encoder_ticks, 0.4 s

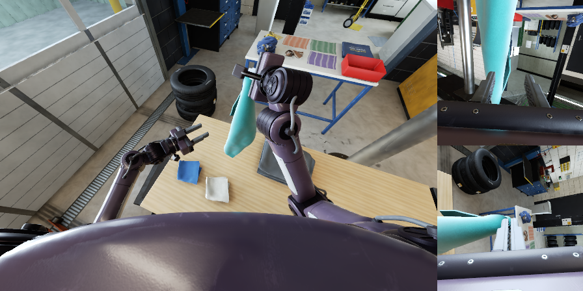R joints 23 9 -29 130 36 -82 92, 564 -104 1364, 90 16 -41, 43 -19 88, 2. L joints -6 21 -4 103 -47 9 17, 510 70 1138, 57 -82 -5, 82 57 0, 47. Torso joints 942. Base. Head 0 58. Camera 124 1 1639, 53 0 -85, 0 -100 0
2305,2156,1722,3527,2454,1118,3096,2,1979,2290,2002,3218,1516,2155,2246,47,942,0,0,2048,2049,2707

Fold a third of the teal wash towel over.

2304,2156,1722,3528,2455,1118,3097,0,2199,2281,1899,3035,1435,2199,2247,42,942,0,0,2048,2049,2707
